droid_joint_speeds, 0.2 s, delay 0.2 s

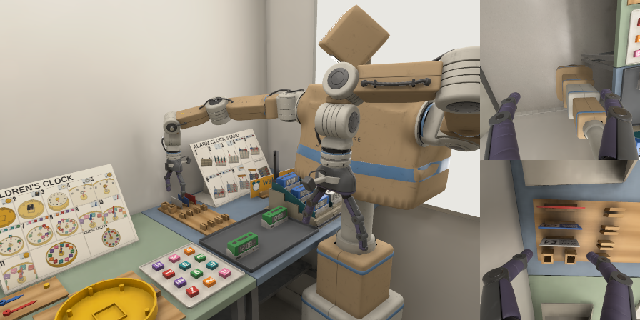R joints 84 69 -110 35 -70 21 -34, 298 -699 83, 6 1 -100, -9 100 0, 88, tips 0 -53 146, 0 52 147. L joints 118 23 -101 105 -83 25 -99, 368 180 273, 0 0 -100, 0 -100 0, 126, tips 0 75 146, 0 -74 147. Torso joints 603. Base. Camera 926 601 636, -58 -76 -29, -79 61 -3

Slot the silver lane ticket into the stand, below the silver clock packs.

[-0.21, -0.10, 0.00, -0.13, 0.17, 0.13, 0.05, 0.30, 0.000, 0.000, 0.000, 0.000, 0.000, 0.000, 0.00, 0.00, 0.00, 0.00, 0.00, 0.00, 0.00, 0.00, 0.000, 0.000, 0.000, 0.000, 0.000, 0.000, 0.000, 0.000, 0.000, 0.00]
